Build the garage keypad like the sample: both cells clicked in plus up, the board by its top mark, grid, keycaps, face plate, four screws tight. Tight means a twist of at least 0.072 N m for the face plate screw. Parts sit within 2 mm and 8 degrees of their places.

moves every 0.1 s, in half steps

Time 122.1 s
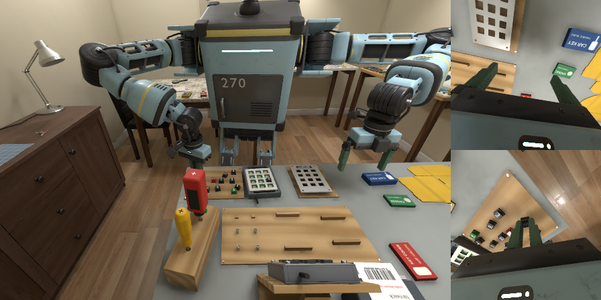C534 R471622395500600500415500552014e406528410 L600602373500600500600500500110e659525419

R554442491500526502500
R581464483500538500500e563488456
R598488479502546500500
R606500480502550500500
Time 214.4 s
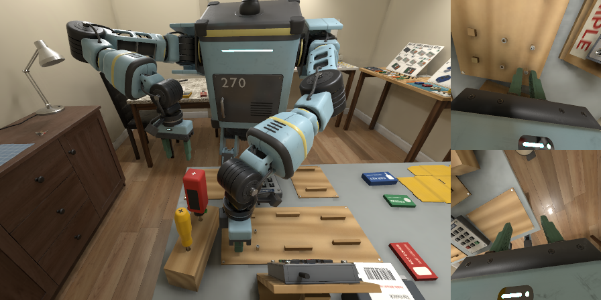C534 R457600390500600500403500523060e395514423 L505627328500600500500500400015e560543375

L500512500
hold
hold
L500500500500500500492
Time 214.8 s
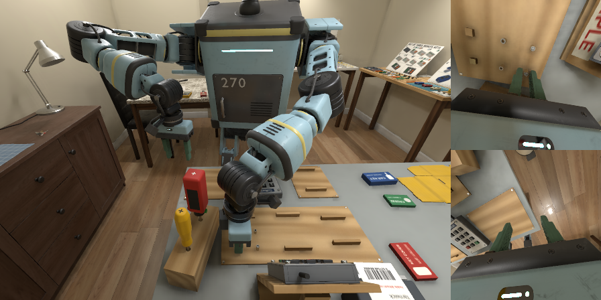C534 R457600390500600500403500523060e395514423 L505628328500600500500500400015e559545376

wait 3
L500500500
hold
hold
L500474500
L499450504
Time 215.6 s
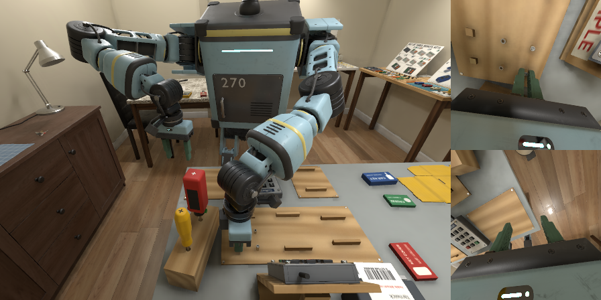C534 R457600390500600500403500523060e395514423 L505626328500600500500500400008e560543375

L502446529e541446481
L508458556
L514470577
L515486595
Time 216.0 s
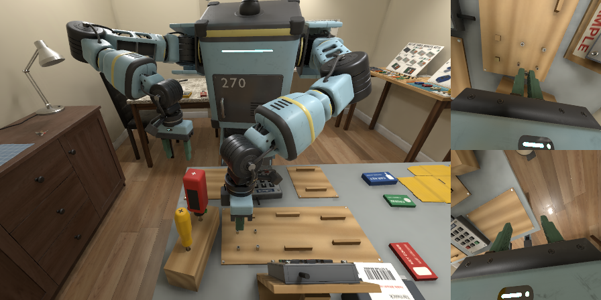C534 R457600390500600500403500523060e395514423 L507616338500600499500499400008e571532371

L513498609e543464494
L515502613e533466496
L515500611e524474499
L517502611e518480500
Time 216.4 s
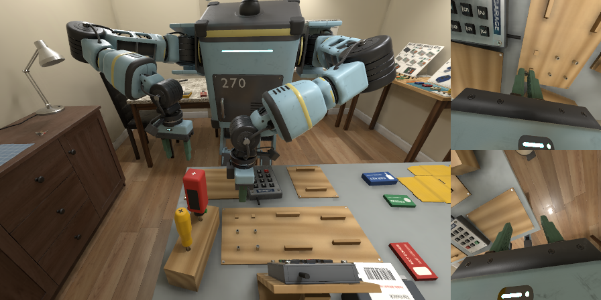C534 R457600390500600500403500523060e395514423 L510616362500600499500499400008e579525370

L515500609e510482501
L515502611e502490500
L515500611e494492499
L517502611e486496500
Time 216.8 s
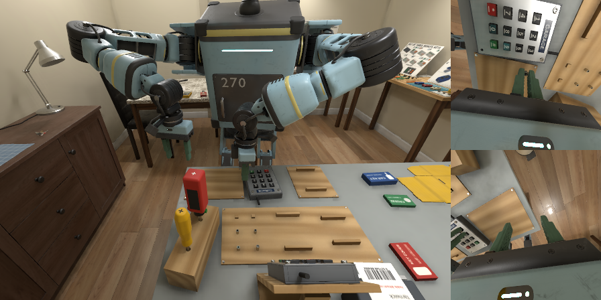C534 R457600390500600500403500523060e395514423 L514616386500600499500499400008e579522371

L516502605e480500501
L513502595e475506503
L510514574e476516501
L506528543
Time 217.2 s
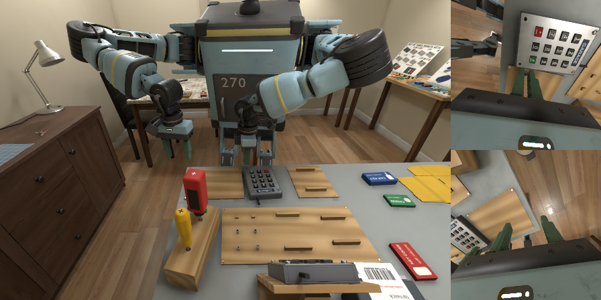C534 R457600390500600500403500523060e395514423 L517617406500600499500499400008e574524371

L503528519
L501516504502500500500
hold
hold
